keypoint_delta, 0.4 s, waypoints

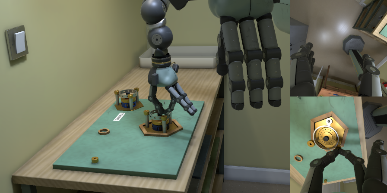R 33 442 1167, 1 100 1, 88 0 -48, 0, tips 0 -8 144, 23 94 137, 0 6 147, -23 105 127. L 119 158 524, 0 100 0, -9 0 100, 126, tips 0 76 145, 23 -74 147, 0 -74 147, -23 -74 147. Base. Camera 540, -2 32 95, 100 6 0

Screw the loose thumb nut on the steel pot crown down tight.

R500500502494501479503501519t500503499i500504496m500496499r500501499 L500500500500500500500500500 B500500500
